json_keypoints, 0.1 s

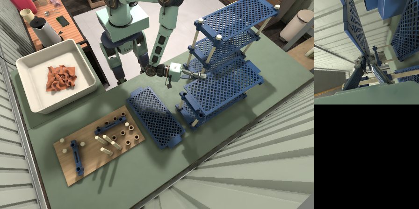R 616 186 1032, 69 72 1, 0 2 -100, 5. Base. Camera 887 -286 1738, -34 23 -91, 53 84 1
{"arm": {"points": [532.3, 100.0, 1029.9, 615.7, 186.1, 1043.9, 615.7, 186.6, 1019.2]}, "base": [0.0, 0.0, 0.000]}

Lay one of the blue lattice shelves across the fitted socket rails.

{"arm": {"points": [534.5, 103.6, 1020.9, 616.4, 191.1, 1032.6, 616.4, 191.5, 1012.5]}}
